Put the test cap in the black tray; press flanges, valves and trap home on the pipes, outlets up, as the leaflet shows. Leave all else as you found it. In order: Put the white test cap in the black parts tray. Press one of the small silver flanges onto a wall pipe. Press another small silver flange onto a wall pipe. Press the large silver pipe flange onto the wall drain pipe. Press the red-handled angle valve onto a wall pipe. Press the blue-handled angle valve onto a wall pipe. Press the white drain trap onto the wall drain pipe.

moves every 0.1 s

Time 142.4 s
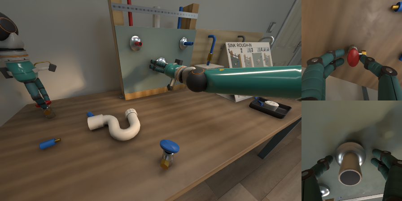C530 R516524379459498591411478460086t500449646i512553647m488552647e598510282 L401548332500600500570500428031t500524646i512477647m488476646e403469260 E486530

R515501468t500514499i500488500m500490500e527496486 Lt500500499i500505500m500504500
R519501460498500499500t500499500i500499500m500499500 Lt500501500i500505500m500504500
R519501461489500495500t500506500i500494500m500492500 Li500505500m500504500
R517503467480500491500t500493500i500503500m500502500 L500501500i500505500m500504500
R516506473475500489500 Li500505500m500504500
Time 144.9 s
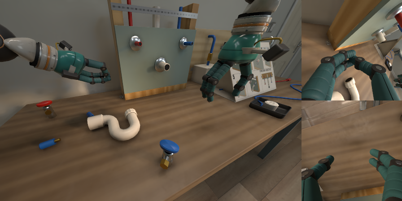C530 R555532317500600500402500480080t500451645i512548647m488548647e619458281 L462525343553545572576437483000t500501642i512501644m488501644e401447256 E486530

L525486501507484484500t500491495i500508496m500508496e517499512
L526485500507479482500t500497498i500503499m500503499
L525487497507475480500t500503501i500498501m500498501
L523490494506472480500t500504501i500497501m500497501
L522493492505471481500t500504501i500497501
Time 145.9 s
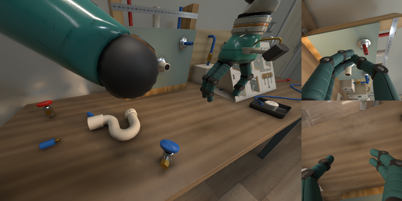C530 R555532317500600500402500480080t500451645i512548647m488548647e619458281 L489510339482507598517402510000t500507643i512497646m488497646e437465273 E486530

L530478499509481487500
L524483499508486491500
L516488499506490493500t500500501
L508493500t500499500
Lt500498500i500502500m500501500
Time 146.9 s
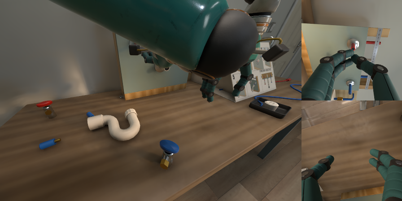C530 R555532317500600500402500480080t500451645i512548647m488548647e619459281 L497502339460504591498400504000t500508644i512496647m488495646e453470274 E486530

L458514501486499490500t500521501i500476500m500477501
L448517502482499488500m500481500
L444518504482499487500
L445519504482498487500t500503500m500496500
L445519504481498487500
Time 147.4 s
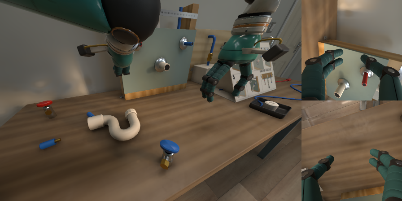C530 R555532317500600500402500480080t500451645i512548647m488548647e619459281 L474511340462536585478407530039t500529645i512473647m488473647e424469270 E486530

L445519503481498487500e449493478
L444518501481497487500
L444516498480497487500
L443515496479496487500
L442513494478496487500
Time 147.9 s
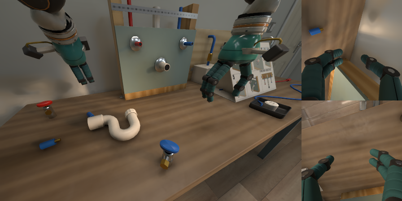C530 R555532317500600500402500480080t500451645i512548647m488548647e619459281 L441523339473575560453435560040t500529645i512472647m488472647e399466257 E486530

L443512492478496487500
L443512491478495487500
L444513491477494488500
L447517491477495489500
L457521493479496490500
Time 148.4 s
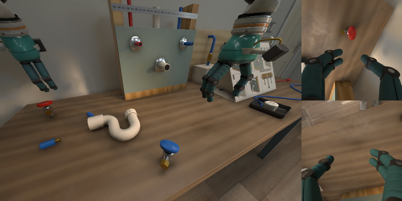C530 R555532317500600500402500480080t500451645i512548647m488548647e619459281 L413529334488596525437473573040t500529645i512472647m488472647e392467251 E486530

L469523495483496492500
L480521497487497494500
L487516499491498497500
L494508500496499499500
hold
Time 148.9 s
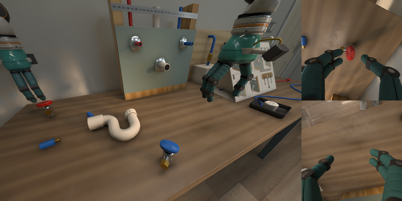C530 R555532317500600500402500480080t500451645i512548647m488548647e619459281 L400540332501600500432501573040t500529645i512472647m488472647e401473258 E486530

hold
L502510499500499501500i500501500m500502499
L505518499500498501500t500496499i500504499m500504499
L505519499t500498500i500502500m500501500
L501513500t500496499i500503499m500503499
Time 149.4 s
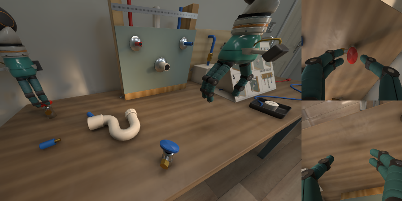C530 R555532317500600500402500480080t500451645i512548647m488548647e619459281 L402545331500600500431500572037t500528645i512474646m488474646e401476258 E486530

L500507500t500500501i500499500m500499500
hold
hold
L500501500t500496500i500503500m500503500
L500502500t500495500
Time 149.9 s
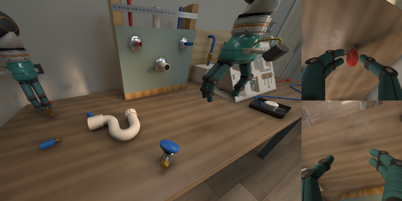C530 R555532317500600500402500480080t500451645i512548647m488548647e619459281 L402548331500600500430500572033t500525646i512475646m488475646e401477258 E486530

Lt500495500i500504501m500504501
Lt500495500i500504501m500504501
Lt500495500i500504500m500504500
Lt500495500i500506500m500506500
Lt500499500i500506500m500506500
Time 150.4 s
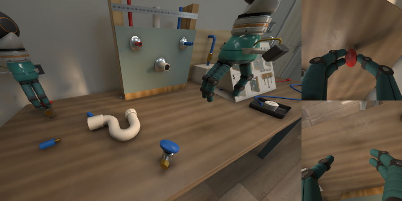C530 R555532317500600500402500480080t500451645i512548647m488548647e619459281 L402548332500600500431500572022t500519646i512481647m488480647e402477258 E486530

L500499500i500505500m500501500
L500494500t500486495i500508497m500509497
L500488500t500472487i500516493m500518492
L500490500t500464479i500524487m500526487
L500496500t500467481i500525488m500527487
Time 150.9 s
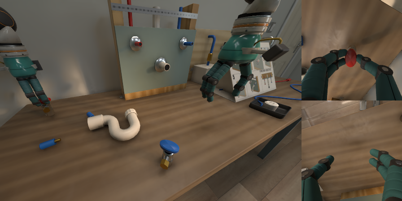C530 R555532317500600500402500480080t500451645i512548647m488548647e619459281 L402544331500600500431500572018t500517645i512482646m488481647e401475258 E486530

Lt500467481i500526488m500528487
hold
L501498500501498500500
L506492500504492501500
L512485499509485503500e481486486
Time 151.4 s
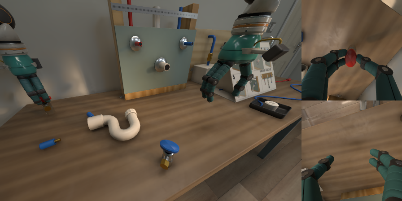C530 R555532317500600500402500480080t500451645i512548647m488548647e619459281 L403542332498600504425496566018t500517645i512482646m488481647e399474256 E486530

L522479499514477503500
L530476499517471502500
L537479500519468500500
L540483501521468499500
L542486501522468497500
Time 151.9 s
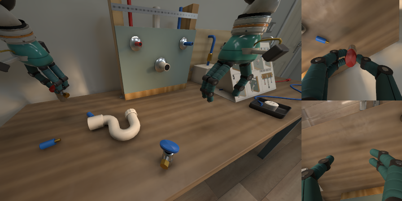C530 R555532317500600500402500480080t500451645i512548647m488548647e619459281 L421531332485593533403480512018t500517645i512482646m488481647e391467249 E486530

L543487502524468494500
L544487502525470491500
L545488502526471490500
L546487502526472488500
L547486500527473486500
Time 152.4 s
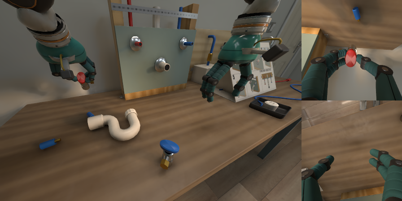C530 R555532317500600500402500480080t500451645i512548647m488548647e619459281 L445524334473574562411506454018t500517645i512483646m488481647e398473255 E486530

L547484499528475484500
L548482498529477483500e535521520
L548482497530480482500e539522519
L549481497531482481500e544524517
L550481496531484479500e548524514
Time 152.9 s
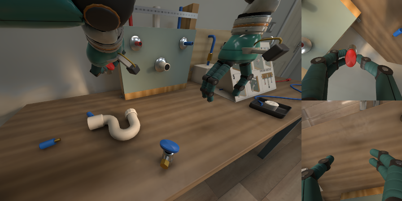C530 R555532317500600500402500480080t500451645i512548647m488548647e619458281 L471513333464544582445561443018t500517645i512483646m488481647e417485265 E486530

L550481496531486478500e550522511
L549483499531489478500e551520507
L548484502532491478500e551517504
L540485507529494480500
L530489511525497482500
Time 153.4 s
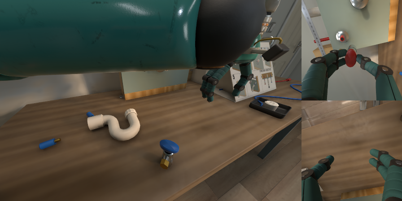C530 R555532317500600500402500480080t500451645i512548647m488548647e619458281 L495504335459511591487597482018t500517645i512483646m488481647e444495269 E486530

L520492513520499486500
L513495511514500490500
L506498507508500495500
hold
L500500500
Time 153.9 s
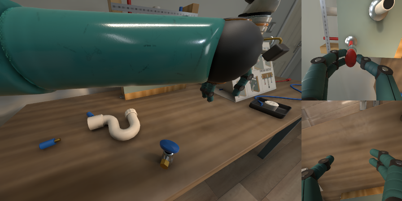C530 R555532317500600500402500480080t500451645i512548647m488548647e619458281 L500502339459500591500600500018t500517645i512483646m488481647e452498268 E486530

L500500500500501500500
Lt500468482i500526488m500529486
hold
L500499504502500500500
L499499508505499500500
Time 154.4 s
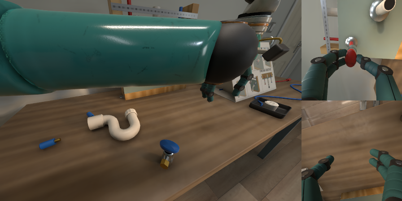C530 R555532317500600500402500480080t500451645i512548647m488548647e619458281 L500501340459498591500600502018t500517645i512483646m488481647e452498268 E486530

L498499509505499500500
L498500508
L497500507
L497499506
L498500504
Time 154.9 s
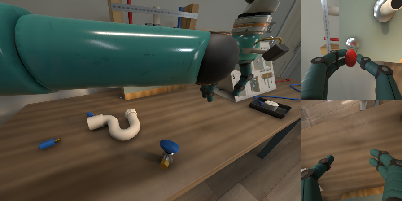C530 R555532317500600500402500480080t500451645i512548647m488548647e619458281 L499501344459495591500600506018t500517645i512483646m488481647e452498268 E486530

L499500502
hold
hold
L498500504
L497500507e499496502
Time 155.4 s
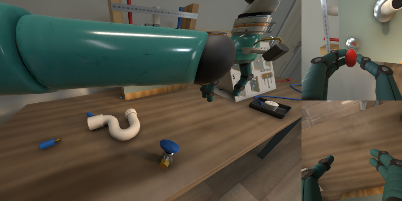C530 R555532317500600500402500480080t500451645i512548647m488548647e619458281 L499501345459495591500600506018t500517645i512483646m488481647e452498268 E486530

L496500509e499495502
L494500512
L493500513
L493500512
L492500515t500468481m500527488
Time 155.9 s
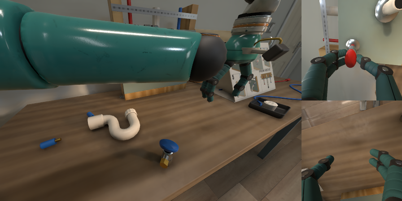C529 R555532317500600501402500480080t500451645i512548647m488548647e619459282 L498501348459495591500600506018t500516644i512482646m488481646e452497269 E486530

L490501518
hold
hold
hold
L490500518
L489500520
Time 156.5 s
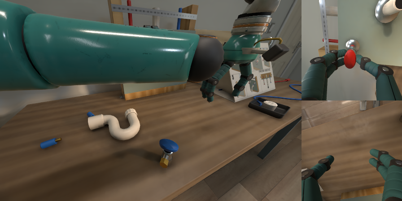C529 R555532317500600501402500480080t500451645i512548647m488548647e619459282 L497502350459494591500600506012t500512642i512485645m488482646e452497269 E486530

hold
Lt500475486
hold
hold
Rt500506500i500497500m500496500 L497500504t500480490i500516493m500520493
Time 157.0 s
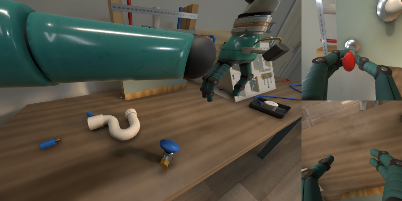C530 R555532317500600500402500480080t500451645i512548647m488548647e619459281 L496502351458495591500600506009t500511642i512487645m488483645e452497269 E486530

Rt500513500i500489500m500488500 L498500502t500493497i500506498m500507498
Ri500489500m500488500 Lt500501500i500499500m500499500
Rt500511500i500488500m500488500 Lt500502500i500498500m500498500
Rt500510500i500488500m500489500 L499500502t500503500i500497500m500497500
Rt500504500i500497500m500497500 L500500499t500504500i500496500m500496500
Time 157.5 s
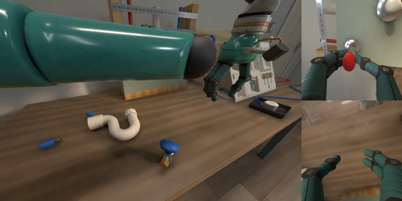C530 R555532317500600500402500480047t500468645i512533647m488532647e619458281 L496502351459495591500600506015t500514642i512483645m488480645e452497268 E486530

Rt500515497i500488498m500488498 L503500490t500517502i500485500m500486501
Rt500502499i500497499m500498499 L503500480t500527503i500476500m500479501e494502500
Rt500513497i500488498m500489498 L485500470t500521503i500475500m500484501e475503499
Rt500496502i500501501m500502501 L465502467497500502500t500511501i500488500m500493500e455504496
Rm500502501 L458507475486500510500i500499500e452497495
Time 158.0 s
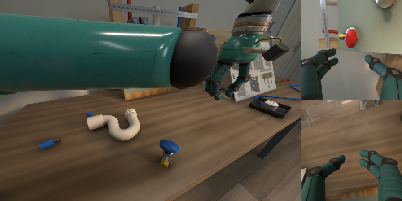C530 R555532317500600500402500480032t500476644i512525646m488525646e619458281 L487502338460498591497600501062t500539645i512458646m488462646e441498268 E486530

Ri500504501 L463513486475500518500i500504501m500501500e461489497
Rt500497500 L473515492469502523500e471484500
L481517493467504525500e479482501
L485516494467506526500e486481503
L487516494468507525500e491480503
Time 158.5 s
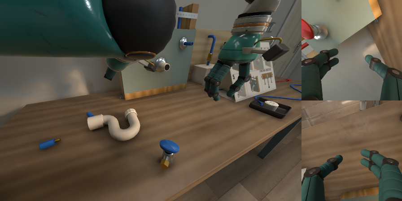C530 R555532317500600500402500480040t500471645i512528647m488528646e619458281 L475511333460532586453573451060t500539645i512462647m488463646e426490267 E486530

L490518495468508525500e496481504
L493516496467509525500e501480505
L494516496466510524500e504481506
R499500499500499500500 L495514497467511522500e506481506
R490501493500494500500 L495513497466512521500
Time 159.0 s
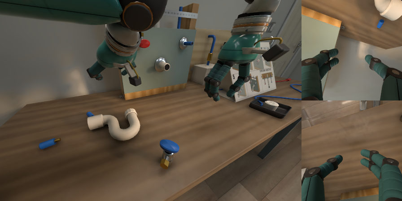C530 R555532317500600500402500479040t500471645i512528647m488528646e619458281 L471520330455558568424514437059t500539645i512462647m488463646e426479270 E486530

R480501485500488500500 L495511496466514519500
R467501477500481500500 L494510495465516517500
R458499471500476500500 L494509495465517516500e510477504
R453498467500473500500 L494508494465519514500e511477504
R454498467500472500500 L493508493465520512500e509486502
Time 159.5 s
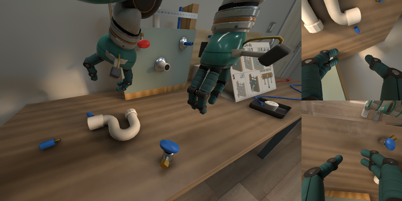C530 R534532302500600501420500441040t500471645i512528647m488528646e609461289 L468527326449578535414452481059t500539645i512462647m488463646e432469272 E486530

R454500467499473500500 L491511493464522509500e506495502
R455502468499474500500e458505521 L490511494465523507500
R461508472500476500500 L489514493465525506500
R469512478500479500500 L489515493465526505500
R480516486500484500500 L488519492465526503500
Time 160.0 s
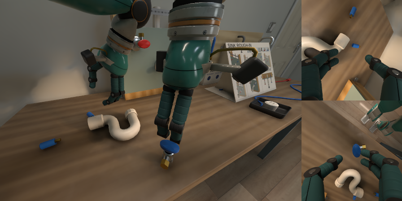C530 R514536287501600500453500412040t500471645i512528647m488528646e588466299 L462534322448585504428454552059t500539645i512462647m488463646e436469273 E486530

R490516493500489501500 L487521493466526501500
R496510497 L487520494470524500500
R499504499500499500500 L489517494475521499500
L492514495480516499500
R500500500 L494510496486511499500
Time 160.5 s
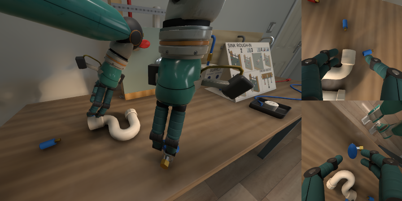C530 R512539286500600500460500408040t500471645i512528647m488528646e584469300 L456544318447583483456490589059t500539645i512462647m488463646e440475273 E486530

L497505498493506500500
hold
L500500500500500500500
L500500500
R500501500i500499500
R500505500t500504499i500497499m500497499
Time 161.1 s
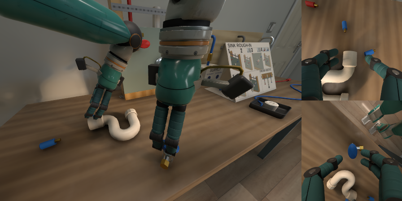C530 R512539286500600500459500409040t500471645i512528647m488528646e584469300 L456544318446582481459494591059t500539645i512462647m488463646e441476273 E486530

R500510499t500502500i500499500m500499500
R501514499t500504499i500496499m500497499
R500515499t500499500i500501500m500501500
R500513499i500501500m500500501
R500510498499501500500t500498501i500501501m500501501
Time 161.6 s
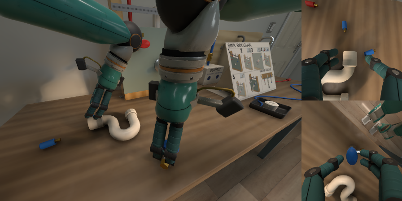C530 R512547285500600500459500409037t500473645i512526646m488527646e584473300 L456544318446582481459493591059t500539645i512462647m488463646e441476273 E486530

R500505499
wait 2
Rt500504500i500495500m500496500
R500501500t500505500i500494500m500495500
Rt500505500i500494500m500495500
Rt500505500i500494500m500495500
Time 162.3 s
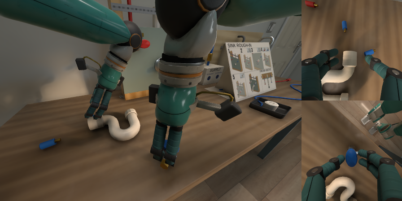C530 R512548285500600499459499409029t500476645i512521647m488523647e584474300 L456544318446582481459493591059t500539645i512462647m488463646e441476273 E486530

Rt500505500i500494500m500495500
Rt500505500i500494500m500495500
Rt500499500i500499499m500495500
R500499500t500501500i500497499m500499500
R501492501501501501500t500514495i500488496m500491497
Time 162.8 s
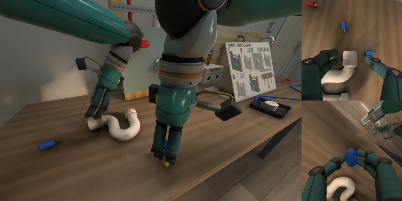C530 R512548285500600499459499409023t500478646i512518647m488518647e584474300 L456544318446582481459493591059t500539645i512462647m488463646e441476273 E486530

R503482504504505502500t500528487i500479492m500482492
R509474513510516506500t500535480i500473487m500474487
R515471524515527511500t500533481i500473487
R520476534517532514500i500472487
R522483540517532517500
